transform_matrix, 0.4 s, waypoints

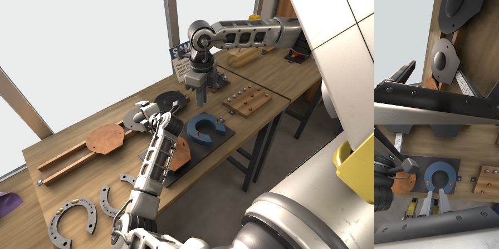R 469 -57 167, 0 0 -100, 41 -91 0, 14. L 618 99 69, 88 8 -47, -47 -4 -88, 100. Base. Camera 62 246 582, 60 -35 -72, -56 -83 -6
right matrix: 0.914 0.405 -0.003 0.469 0.405 -0.914 0.001 -0.057 -0.002 -0.002 -1.000 0.167; gripper: 0.014
left matrix: 0.087 -0.472 0.877 0.618 -0.996 -0.042 0.076 0.099 0.001 -0.881 -0.474 0.069; gripper: 0.100
base: 0.000 0.000 0.000

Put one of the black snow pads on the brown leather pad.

right matrix: 0.914 0.405 -0.003 0.470 0.405 -0.914 0.001 -0.057 -0.002 -0.002 -1.000 0.167
left matrix: 0.078 -0.465 0.882 0.631 -0.997 -0.040 0.067 0.100 0.004 -0.884 -0.467 0.063
